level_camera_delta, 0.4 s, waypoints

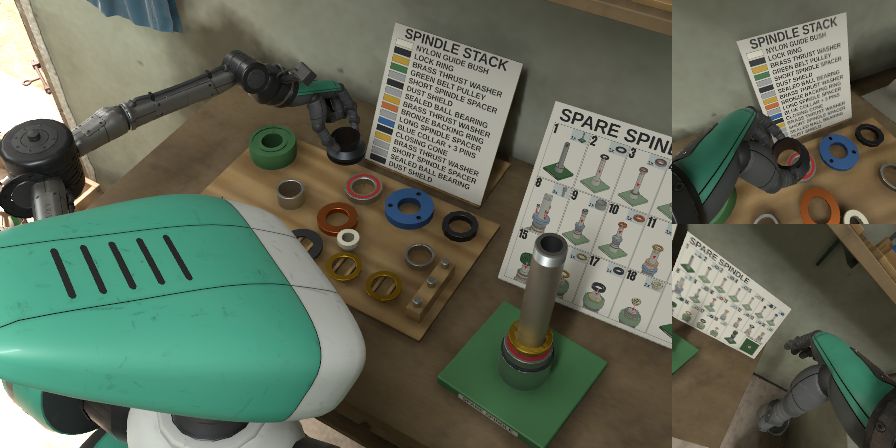R 430 646 446, 1 100 1, 59 -2 81, 96, tips 15 -12 123, 21 106 124, 4 106 125, -13 107 122, -28 104 102. L -30 907 1017, 39 89 -25, -57 1 -82, 27, tips 15 -18 124, 14 -76 125, 6 -45 63, -10 -43 57, -22 -42 51. Base. Camera 1050, -4 74 67, 100 5 0

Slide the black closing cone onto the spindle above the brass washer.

R500499499500500500500 L586397398500527499485t502476494i504524494m500500501r500500500l500500500 B500500500
